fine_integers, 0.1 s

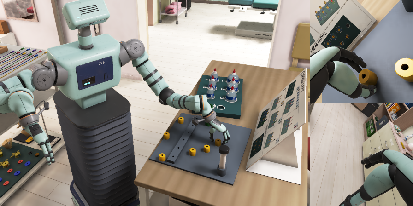R 428 -366 231, 0 0 -100, 100 0 0, 81, tips 13 -10 103, 18 89 104, 3 90 105. L 595 339 31, 0 0 -100, -87 -49 0, 39, tips 13 -14 105, 20 -65 106, 5 -65 105. Base. Camera 1306 -507 925, -69 48 -53, 59 81 -3
42830,-36590,23131,-22193,-22193,9,8060,1261,-1033,10330,1784,8897,10428,339,8961,10529,59464,33915,3111,-27150,15783,29,3919,1280,-1359,10451,2008,-6538,10560,517,-6537,10521,0,0,0

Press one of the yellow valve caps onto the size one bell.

42827,-36580,23137,-22193,-22190,19,8060,1258,-1031,10331,1784,8896,10429,337,8961,10529,59421,33865,2870,-27142,15795,13,3902,1246,-1366,10443,2009,-6519,10558,587,-6489,10522,0,-1,-4
